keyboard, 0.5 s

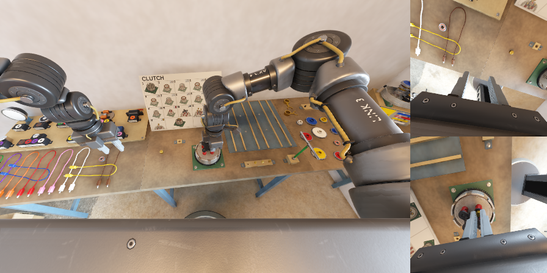R 33 528 318, -1 100 0, 18 0 -98, 9. L -345 446 263, 0 100 0, 98 0 22, 43. Base. Head 0 54. Camera 640, 0 81 58, 100 0 0

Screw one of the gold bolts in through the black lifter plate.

R> e50 z15
